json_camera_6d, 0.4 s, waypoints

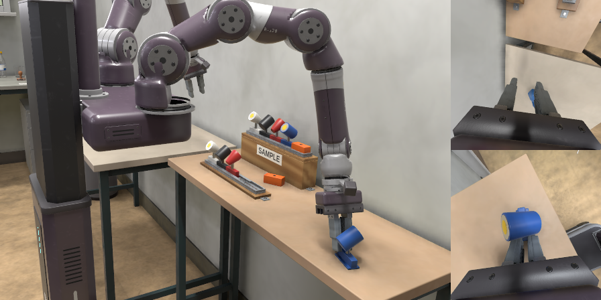R 265 217 974, 6 100 -6, -97 4 -22, 14. L -113 -227 1671, 12 82 56, -85 38 -37, 37. Base. Camera 507, 3 -96 -29
{"right": {"position": [0.265, 0.217, 0.974], "rotation": [0.217, -0.073, -0.973, -0.975, 0.041, -0.220], "gripper": 0.014}, "left": {"position": [-0.113, -0.227, 1.671], "rotation": [0.511, 0.434, -0.742, -0.851, 0.377, -0.365], "gripper": 0.037}, "base": [0.000, 0.000, 0.000]}

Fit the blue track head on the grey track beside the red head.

{"right": {"position": [0.249, 0.182, 0.999], "rotation": [-0.056, -0.014, -0.998, -0.998, 0.004, 0.056], "gripper": 0.000}, "left": {"position": [-0.113, -0.227, 1.671], "rotation": [0.511, 0.433, -0.743, -0.851, 0.377, -0.365], "gripper": 0.037}, "base": [0.000, 0.000, 0.000]}
